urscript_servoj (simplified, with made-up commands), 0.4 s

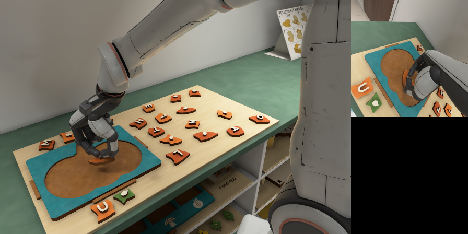R joints 9 2 121 0 33 -28, 567 -49 870, -14 -4 -99, 99 5 -14, 0, tips 24 52 155, 26 78 157, 9 64 89, -14 61 80, -31 59 72. Torso joints 397. Base. Camera 110 336 1313, 43 -75 -50, -87 -49 -3
servoj([0.1610, 0.0363, 2.1117, 0.0078, 0.5812, -0.4860])
rq_move(255)
set_thumb([0.024, 0.052, 0.155])
set_index([0.026, 0.078, 0.157])
set_middle([0.009, 0.064, 0.089])
set_ring([-0.014, 0.061, 0.080])
set_little([-0.031, 0.059, 0.072])
set_torso([0.397])
set_base([0.000, 0.000, 0.0000])

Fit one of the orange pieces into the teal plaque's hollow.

servoj([0.1154, 0.0008, 2.2220, 0.6542, 0.4555, -1.2025])
set_thumb([0.025, 0.058, 0.152])
set_index([0.027, 0.072, 0.154])
set_ring([-0.014, 0.062, 0.079])
set_little([-0.031, 0.058, 0.073])
